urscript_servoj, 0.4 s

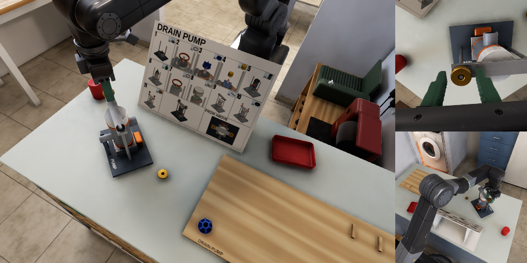R joints 16 51 51 0 78 20, 663 -241 202, 0 0 -100, 59 81 0, 42. Torso joints 539. Base. Camera 962 153 646, -55 -22 -80, -48 88 9
servoj([0.2785, 0.8893, 0.8866, -0.0037, 1.3669, 0.3539])
rq_move(156)
set_torso([0.539])
set_base([0.000, 0.000, 0.0000])

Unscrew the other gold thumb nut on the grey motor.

servoj([0.2794, 0.8871, 0.8905, 0.0015, 1.3611, 0.3520])
rq_move(193)
